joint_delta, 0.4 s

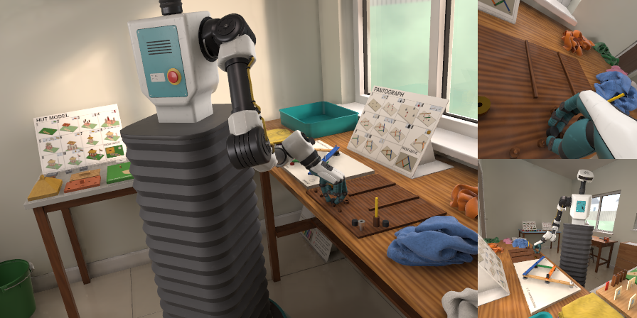R joints -39 16 111 -25 -77 104, 147 -406 26, 0 0 -100, 5 -100 0, 13, tips 15 30 125, 24 58 126, 6 58 126, -10 40 66, -22 39 60. Torso joints 443. Base. Camera -1045 -725 634, 83 45 -34, 44 -89 -12

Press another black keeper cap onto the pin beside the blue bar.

R497503511503492499487t501520494i498490497m500493496r500500497l501501497 B500500500
